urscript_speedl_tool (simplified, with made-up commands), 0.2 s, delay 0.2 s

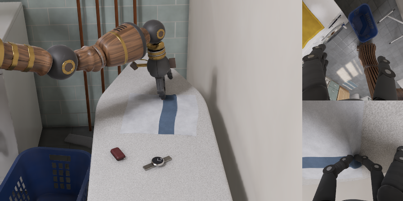R 34 858 1374, 13 99 -4, 9 3 100, 1, tips 0 -8 144, 23 103 129, 0 11 146, -23 103 129. L -715 586 1643, 0 100 0, 74 0 -67, 126, tips 0 76 145, 23 -74 147, 0 -74 147, -23 -74 147. Camera 1755, 0 54 84, 100 1 0

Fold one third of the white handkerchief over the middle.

right: speedl(in_tool([0.000, 0.000, 0.000, 0.00, 0.00, 0.00]), a=5)
right: rq_move(255)
right: set_thumb([0.000, 0.011, -0.004])
right: set_index([0.000, 0.000, 0.000])
right: set_middle([0.000, -0.013, -0.002])
right: set_ring([0.000, 0.000, 0.000])
left: speedl(in_tool([0.000, 0.000, 0.000, 0.00, 0.00, 0.00]), a=5)
left: rq_move(0)
left: set_thumb([0.000, 0.000, 0.000])
left: set_index([0.000, 0.000, 0.000])
left: set_middle([0.000, 0.000, 0.000])
left: set_ring([0.000, 0.000, 0.000])
